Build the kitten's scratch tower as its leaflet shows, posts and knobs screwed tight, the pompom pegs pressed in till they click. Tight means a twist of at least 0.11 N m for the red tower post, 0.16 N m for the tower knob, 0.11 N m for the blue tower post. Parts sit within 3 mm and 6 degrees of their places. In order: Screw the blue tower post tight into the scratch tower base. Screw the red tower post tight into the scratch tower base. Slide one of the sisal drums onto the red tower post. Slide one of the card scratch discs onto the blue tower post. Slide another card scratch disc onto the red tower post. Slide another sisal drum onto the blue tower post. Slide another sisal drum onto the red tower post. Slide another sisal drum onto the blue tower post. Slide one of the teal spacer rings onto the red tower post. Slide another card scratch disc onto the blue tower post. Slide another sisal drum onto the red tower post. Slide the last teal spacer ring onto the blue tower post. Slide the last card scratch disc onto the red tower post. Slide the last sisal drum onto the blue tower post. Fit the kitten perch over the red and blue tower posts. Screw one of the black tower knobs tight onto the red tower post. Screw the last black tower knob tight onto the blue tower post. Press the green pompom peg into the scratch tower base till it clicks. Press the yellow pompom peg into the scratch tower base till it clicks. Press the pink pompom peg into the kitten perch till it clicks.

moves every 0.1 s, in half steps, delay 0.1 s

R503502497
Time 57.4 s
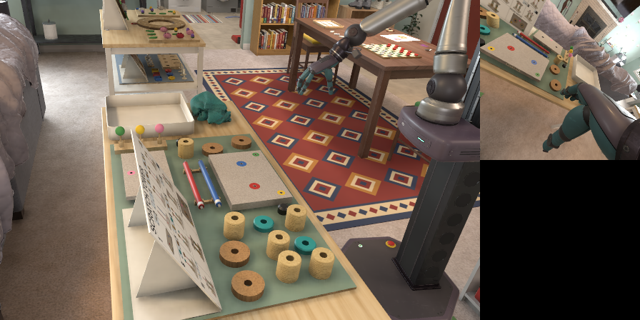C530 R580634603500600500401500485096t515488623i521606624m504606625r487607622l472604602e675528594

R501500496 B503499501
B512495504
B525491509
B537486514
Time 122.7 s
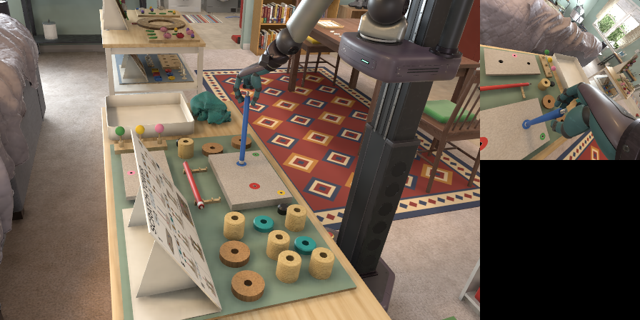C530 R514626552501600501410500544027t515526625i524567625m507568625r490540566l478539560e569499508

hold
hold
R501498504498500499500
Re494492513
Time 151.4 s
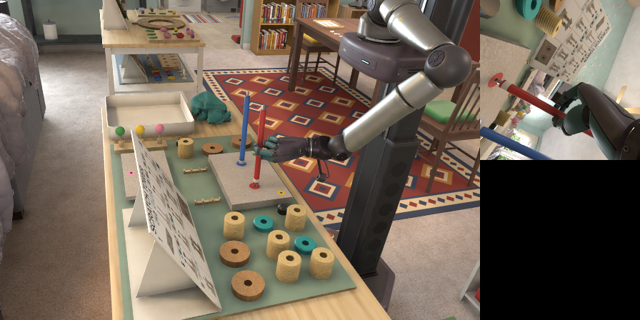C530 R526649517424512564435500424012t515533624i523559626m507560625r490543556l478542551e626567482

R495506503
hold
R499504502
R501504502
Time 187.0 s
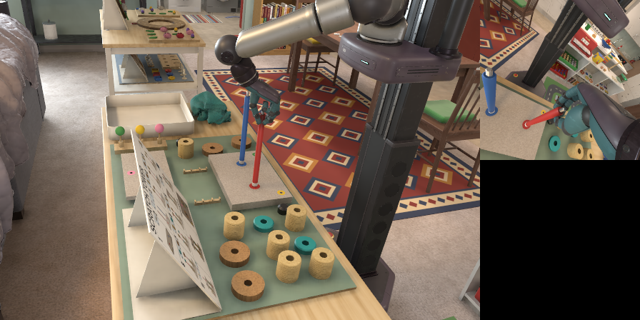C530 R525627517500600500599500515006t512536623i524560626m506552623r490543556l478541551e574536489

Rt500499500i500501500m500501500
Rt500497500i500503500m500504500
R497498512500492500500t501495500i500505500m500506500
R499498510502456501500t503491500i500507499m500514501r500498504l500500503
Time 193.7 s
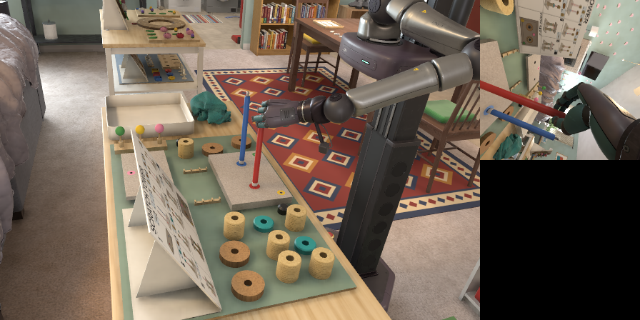C530 R525627517464543583408500460011t515533624i522559626m507559625r490540563l479539557e647563487

R492498500500548500500r500500497
R491498502500548500500r500500497l500500498
R491500502500548500500
R491500502500548500500r500501497l500500498
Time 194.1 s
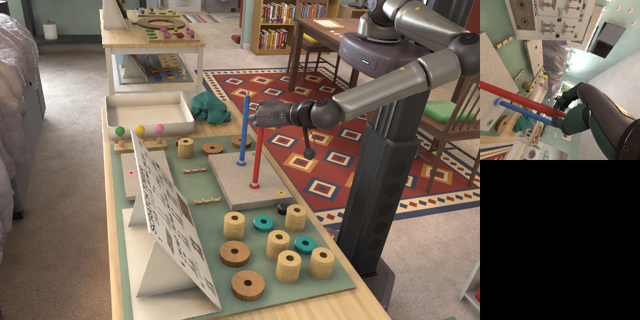C530 R524627517489543590401500488011t515533625i523559626m507559625r490540560l479540554e635560483

R491500502500548500500
R491498504500548500500e411508491
R493498504500548500500r499501499l500501499
R493498504500548500500
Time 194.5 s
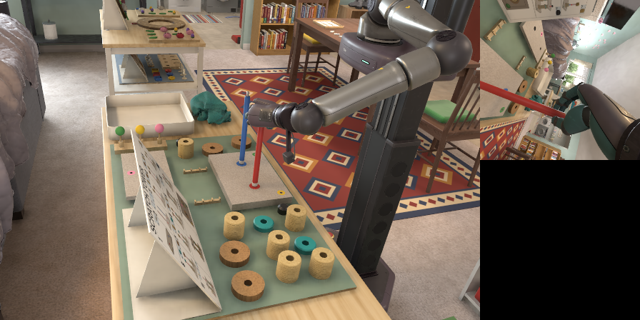C530 R524627517515543589401499517011t515533625i523559626m507559625r491541557l479540552e621559480

R492500506500548500500
R492500506501548498500
R492498506500550500500t505538481r500501499l500501499
R494498507500546500500
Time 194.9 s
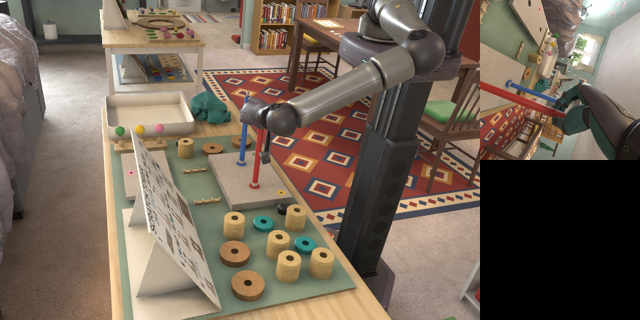C530 R523627517539543582410499544011t515532625i523558626m507559625r490542556l479541551e605560480

R497498505500534500500
hold
hold
Ri497482493
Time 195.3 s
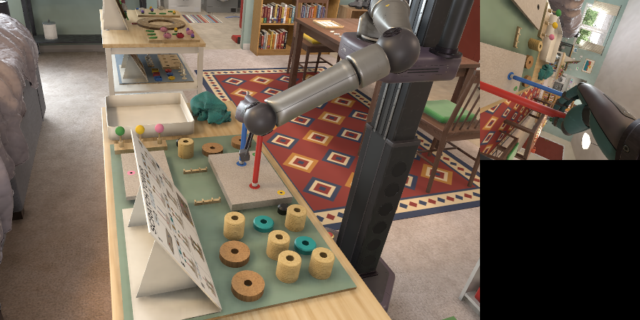C530 R523627517556543571421499562011t514532625i523558625m507558625r490543556l478542551e594560482

hold
Rt504530487i498486494m498487494
Rt501511497i499495498m499496498
Rt500499500i499501500m500501500
Rt500497500i499503500m501503500
Rt500496500i500505500m501505500
Rt501491499i500511499m500511499r500500503l500499504
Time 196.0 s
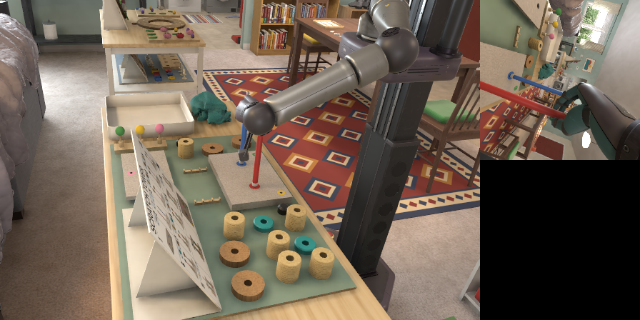C530 R523627517556542571422499562016t514530625i523560626m507561625r490543556l478542551e593560482

Rt501494499i500509500m499510500r500499503l500499503
Ri500506500m499505500r500498507l501498506
Rt500501500i500501500r500499503l500500503
Rl500501503
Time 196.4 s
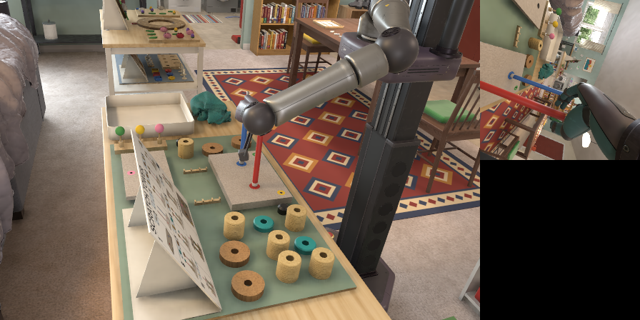C530 R523627517556542571422499562032t515523624i523570625m507571625r490541559l478540554e593560482

Rr500500502l500500502
hold
R501500502498498499500
R501498502498492499500r500500502l501500501
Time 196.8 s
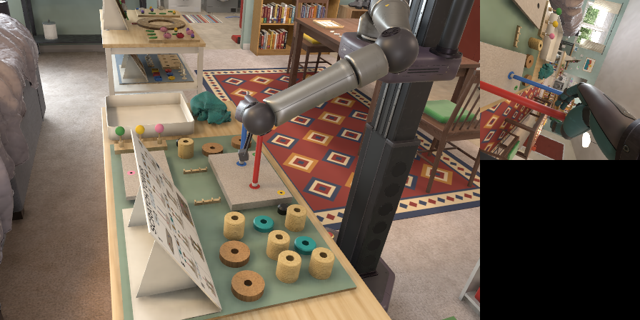C530 R523627517556542571422499562030t515524624i523569625m506570625r490541563l478540558e593560482

R504498501499486498500r500500502l501500501
R504498501501484498500
R504498501500484500500t500505500i500496500m500496500r500499502l500499501
hold
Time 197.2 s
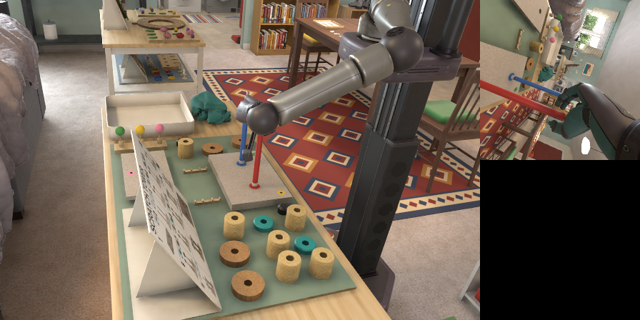C530 R523627517552542574418501557030t515524624i523569625m506570625r490541565l479540559e596560481

R503498503i500496500m500496500
Rt500504500i500496500m500496500
Rt500504500i500496500m500496500
Rt500504500i500496500m500496500
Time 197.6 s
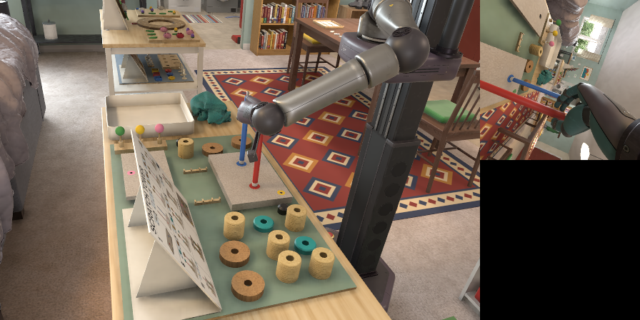C530 R523627517549543576416500554021t515529624i524565625m506565625r490540566l478539560e599559481

Rt500499500i500496500m500496500
Ri500496500m500496500
R499500504500502500500i500498500m500501500
R499500504500514500500t501516496i499495498m499495498r500501498l500500499
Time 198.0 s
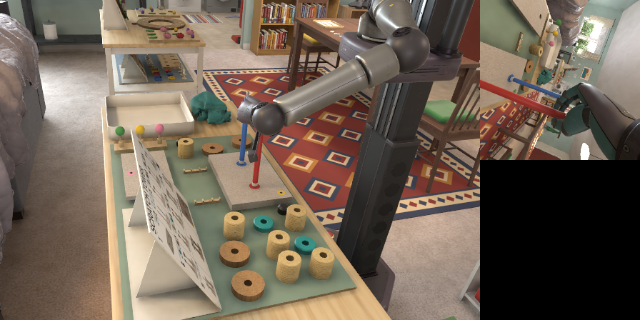C530 R523627517548543576416500553016t515530625i524560625m507561625r490540566l478539560e599559481

R498498506500530500500t503529489i498489495m499489494r500500497l501500497e445510512
R496498507500542500500t505538482i497483492m499483491
R494498509500546500500t505535483r500500497l501501497
R494498509500548500500i497483493m499484492r500500497l501501497
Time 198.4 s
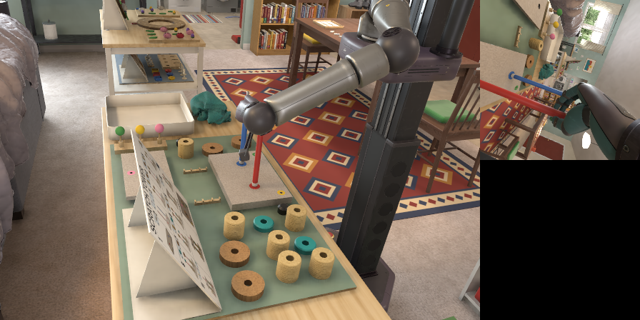C530 R523627517558542569423500564011t515533624i523559625m506560624r490540564l479539557e592561482

R495498509500548500500t505535483r500500497
R495498509498548499500r500500497l500500498
R497496512498548499500t506536482i498485494m499485493r500500497l500500498
R499496512498548499500
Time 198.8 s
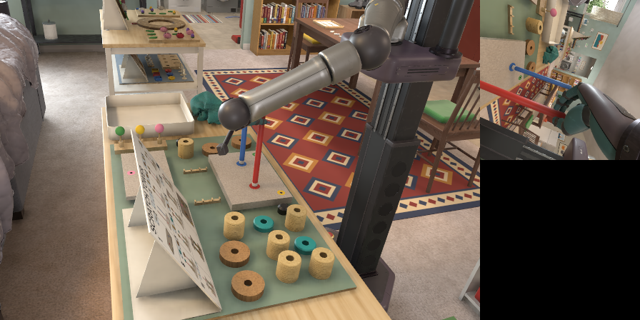C530 R523627518575543551444500583011t514533624i523557624m506559623r490540560l479540554e577561487

R499498510501546498500r500501498l500501498e422492545
R502498509501532498500e439490533
hold
R505498505500506500500i497487495r499501499l500501499
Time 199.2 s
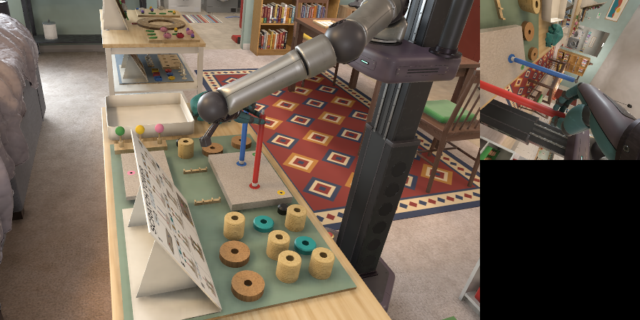C530 R522627518586542530467500594009t515534624i524556624m507559624r490541558l479541552e565560494

hold
hold
R501498502500500500500r500501499
hold
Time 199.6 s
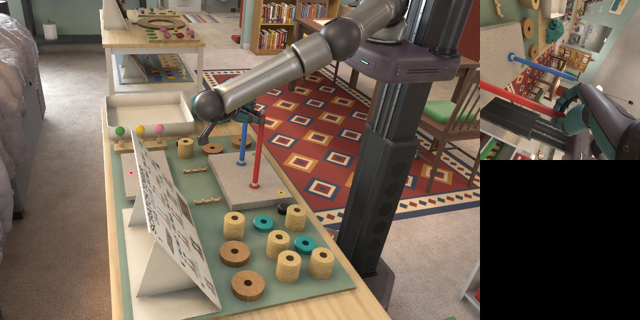C530 R522627518586542528469500595009t515534624i523556624m507559624r490541557l478542551e564559495

hold
hold
Rt502524489i498490496r500501500
R508500508t501523489m498487494
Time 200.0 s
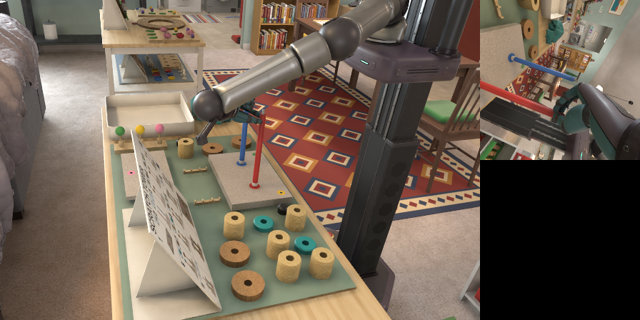C530 R521626517586543528469500595002t517540622i523555624m507560625r490542556l478542551e563559495

Rt502524488i498490495m498486493
R511500507t501522490i498492496m499488494r500500501l500500501
R511500507t500509496i500501499m500496497r500500503l501498502
R512500507t498492501i501511501m501505500r500497505l501498506
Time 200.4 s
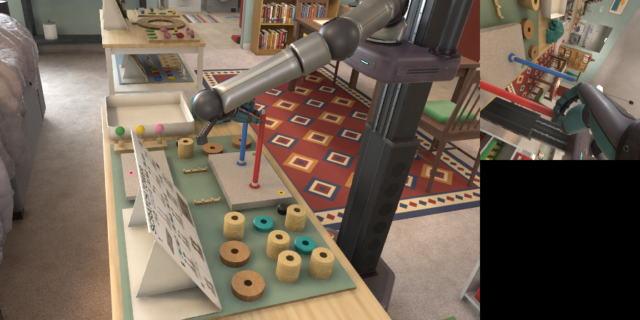C530 R522627518586543528469500595002t517540622i523554623m505560625r490543557l478542551e563559495

R511500507500500500500t498485502i501515502m500509500r500499504l501498507
Rt497482503i501514502m500509501l500499505
Rt497485502i500507501r500500502l500500503
Rt499494501i500502501m500502501r500500502
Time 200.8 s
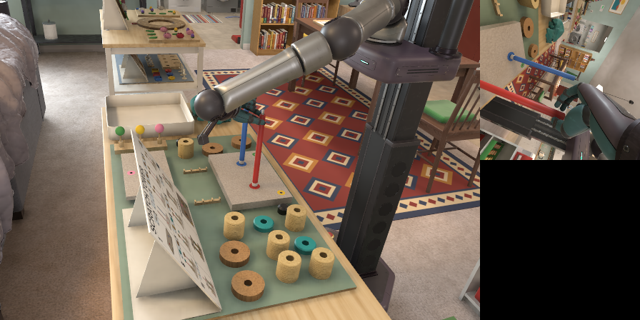C530 R523627518586542527470500595025t516528624i523568625m506568625r490541562l479539558e564559495

Rt500501500
Ri500499500r500500502
Rr500500502
hold
